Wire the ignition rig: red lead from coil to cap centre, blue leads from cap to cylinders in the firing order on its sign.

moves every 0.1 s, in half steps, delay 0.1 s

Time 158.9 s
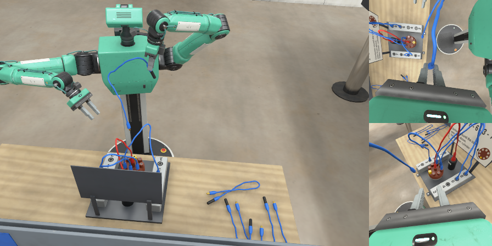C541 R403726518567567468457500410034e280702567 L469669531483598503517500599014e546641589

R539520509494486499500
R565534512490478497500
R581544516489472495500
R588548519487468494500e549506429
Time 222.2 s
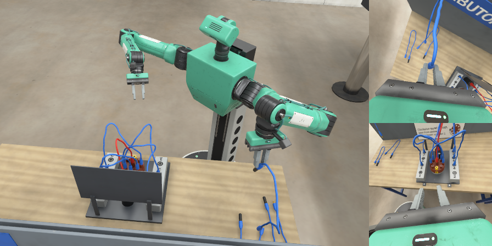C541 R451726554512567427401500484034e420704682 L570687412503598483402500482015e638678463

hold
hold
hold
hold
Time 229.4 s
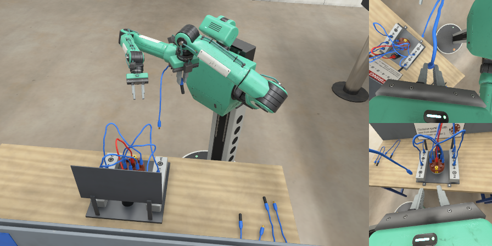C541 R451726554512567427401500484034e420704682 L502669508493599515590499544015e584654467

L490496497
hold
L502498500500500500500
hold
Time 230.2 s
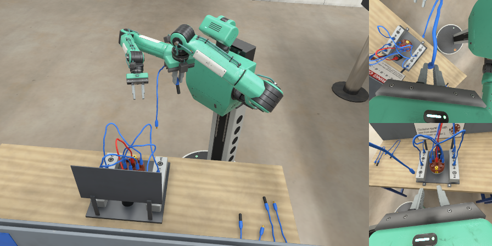C541 R451726554512567427401500484034e420704682 L499668507493598516590500543015e581654468

hold
L506498499
hold
hold
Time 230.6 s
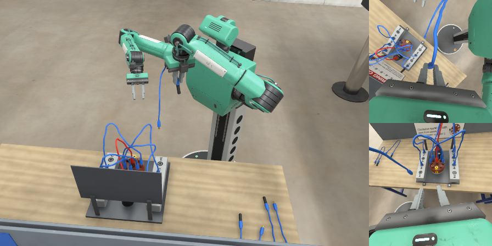C541 R451726554512567427401500484034e420704682 L499668507493598516590500543015e582654468

hold
hold
hold
hold
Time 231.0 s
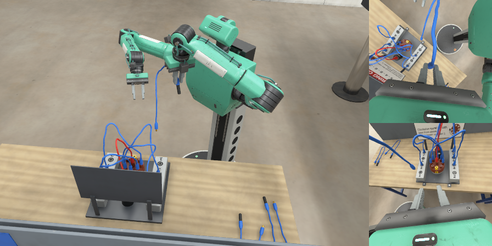C541 R451726554512567427401500484034e420704682 L499668507493598516590500543015e582654468

hold
hold
hold
hold
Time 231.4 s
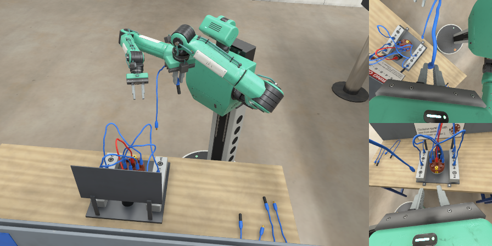C541 R451726554512567427401500484034e420704682 L499668507493598516590500543015e582654468

hold
hold
hold
hold
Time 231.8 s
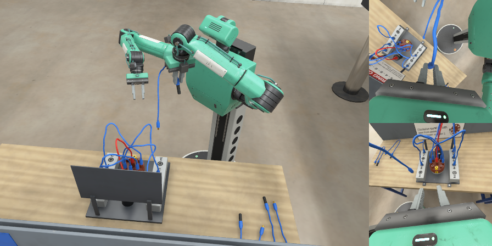C541 R451726554512567427401500484034e420704682 L499668507493598516590500543015e582654468

hold
hold
hold
hold
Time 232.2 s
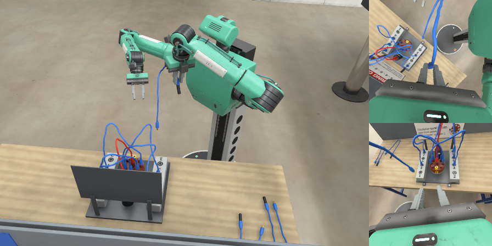C541 R451726554512567427401500484034e420704682 L499668507493598516590500543015e582654468

R514510484498488504500
R528522465493476505500
R545538443489460507500 L502500498
R557548430487452508500 L502500498
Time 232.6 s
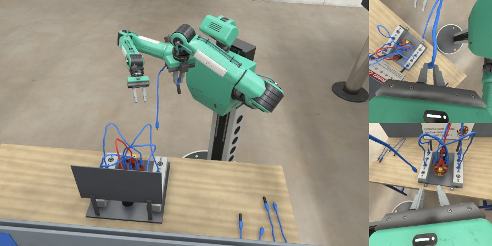C541 R456730548522564427405496468034e416706676 L499668507493598516590500543015e582654468

R567554427485450508500
R568550436485454504500e473530410
R560538453490466503500e481520427
R546526471492478501500
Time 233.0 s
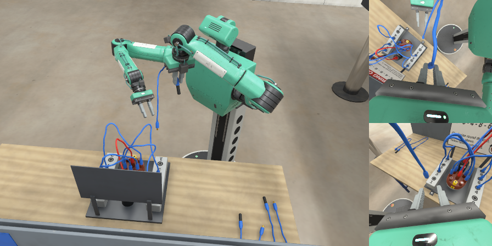C541 R467740535541559431419488442034e412710661 L499669506493598516590500543015e582654468

R526512487
R508504497498496500500
hold
hold
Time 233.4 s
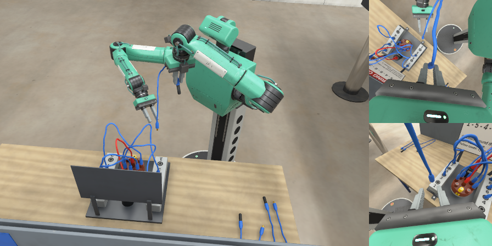C541 R471743532546557432424486437034e410713655 L499668507493598516590500543015e582654468

R502498500
hold
hold
hold
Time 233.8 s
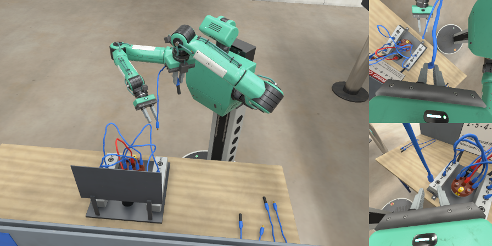C541 R471743532546557432424486437034e410713655 L499668506493598516590500543015e582654468

hold
hold
hold
hold
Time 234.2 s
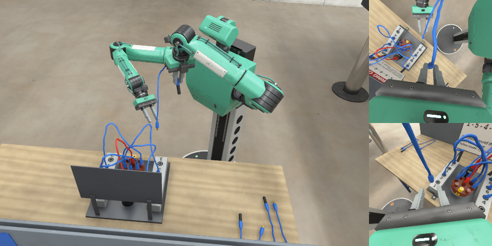C541 R471743532546557432424486437034e410713655 L499668506493598516590500543015e582654468

hold
hold
R506498497
R509498489
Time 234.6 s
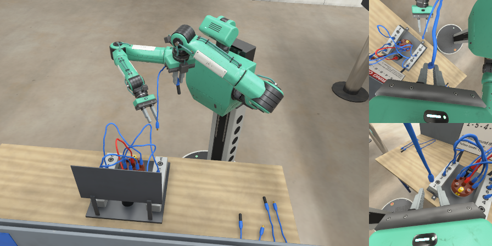C541 R471743532546557432424486437034e410713655 L499668506493598516590500543015e582654468

R514500482
R517500478
R519498476
R519498476
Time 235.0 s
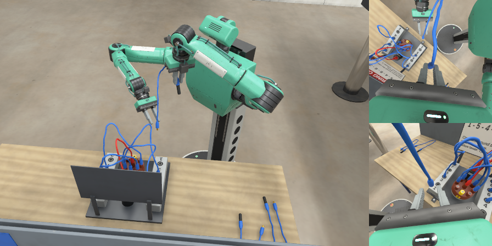C541 R473743528546557432424486437034e409713650 L499668506493598516590500543015e582654468

R517498480
R512498487
R507498493
hold
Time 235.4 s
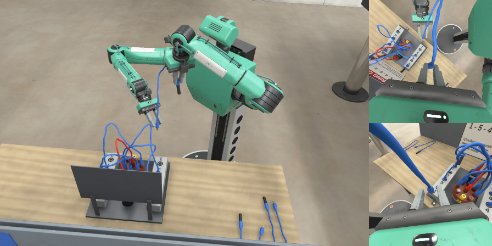C541 R476743524546558432424486437034e409713643 L499668506493598516590500543015e582654468

hold
hold
R502500500
R504500497502500498466
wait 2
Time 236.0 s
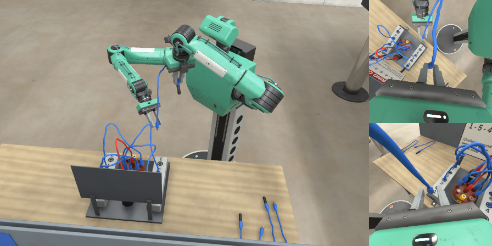C541 R476743523546558433423488437021e409713642 L499668506493598516590500543015e582654468

hold
hold
hold
R485514490504512500500 L502522496502488502500
R465530476508526501500 L503550488504474502500e526520481
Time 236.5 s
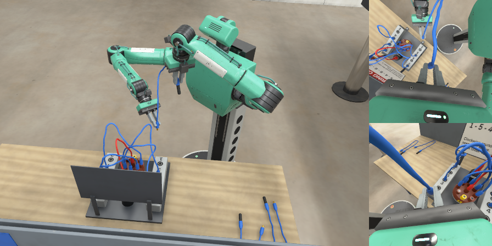C541 R476743523546558432423488437015e409713642 L499669506493598516590500543015e582654468

R444548461514542500500 L505582478507460505500e544534471
R432560449518554498500 L507602473509450507500e554544466
R433562440519556496500 L508612469509444509500e558552467
R442556431517552496500 L506616468509442509500e558550473
